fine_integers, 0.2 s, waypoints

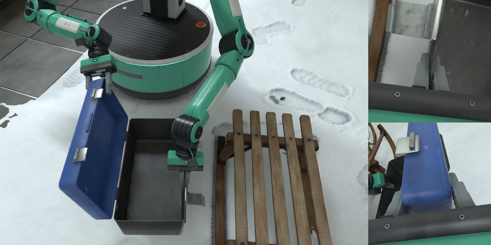R 606 102 388, 82 43 -39, 36 -90 -25, 55. L 709 442 182, 38 11 -92, 37 -93 4, 4. Camera 1179 626 1076, -61 -24 -75, -37 93 1
60580,10165,38755,-23064,-2528,-14361,5505,70894,44231,18244,-29848,-5897,-6328,396

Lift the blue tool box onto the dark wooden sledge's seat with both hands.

59786,12018,44028,-22896,-2710,-14493,4518,70341,46200,23672,-29921,-6021,-6697,0
